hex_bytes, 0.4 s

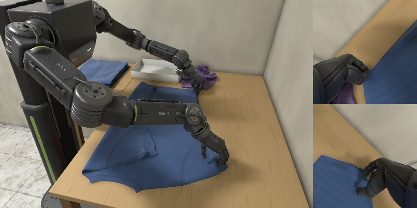R 198 577 560, 0 100 0, 97 0 -24, 40, tips 13 13 104, 17 66 105, 4 66 105, -11 66 102, -24 68 92. L 216 598 1060, 1 100 0, -97 1 25, 0, tips 16 -43 100, 19 -50 107, 4 -43 104, -10 -40 102, -23 -41 92. Base. Camera 612, 0 54 84, 100 0 0

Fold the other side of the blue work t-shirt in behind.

80080188C8008008007CA800800800800800800800800800800800800800800800800800800800800800FFF800800800800800800800800800800800800800800800800800800
